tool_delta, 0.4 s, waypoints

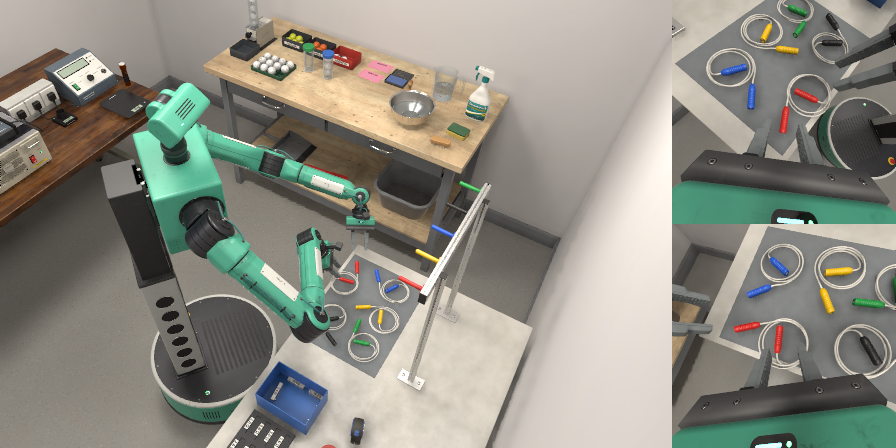R 53 1628 1188, 53 85 -2, -4 0 -100, 38. L 140 1625 1302, 0 80 -60, -100 1 0, 38. Camera 1723, 2 75 66, 100 -3 0

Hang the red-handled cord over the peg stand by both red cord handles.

R486484584500499500500 L476506580501500499500
